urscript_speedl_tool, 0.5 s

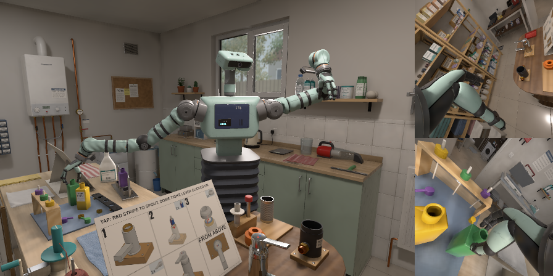R -707 437 1223, 0 100 0, -81 0 -58, 38, tips 13 14 104, 18 65 106, 3 64 105. L 517 10 1092, 0 100 0, -9 0 100, 81, tips 13 10 103, 18 -89 104, 3 -90 105. Base. Camera 571, 0 17 99, 100 1 0

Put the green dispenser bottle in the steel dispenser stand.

speedl(in_tool([-0.001, 0.000, 0.000, 0.00, 0.00, 0.00]), a=5) # right
rq_move(211) # right
set_thumb([0.000, 0.026, 0.000]) # right
set_index([0.000, -0.028, 0.000]) # right
set_middle([0.000, -0.027, 0.000]) # right
speedl(in_tool([0.000, 0.000, 0.000, 0.00, 0.00, 0.00]), a=5) # left
rq_move(0) # left
set_thumb([0.000, 0.000, 0.000]) # left
set_index([0.000, 0.000, 0.000]) # left
set_middle([0.000, 0.000, 0.000]) # left
set_base([0.000, 0.000, 0.000])
